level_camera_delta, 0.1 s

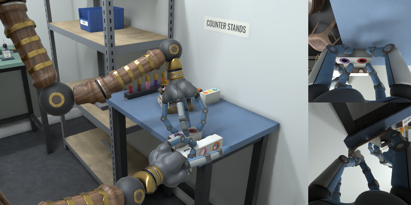R 125 516 809, 67 0 75, -26 -94 23, 0, tips 0 -7 176, 115 0 177, 0 10 178, -116 0 177. L 120 520 949, 22 93 -29, 17 26 95, 65, tips 0 42 179, 42 0 179, 0 -43 179, -42 0 179. Base. Camera 1366, 0 40 91, 100 0 0

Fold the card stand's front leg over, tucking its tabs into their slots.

R493499510481500479500t498513491i500500500m503466473r500500500 L499510501503500502496t500500500i500500500m503504500r500503501 B500500500
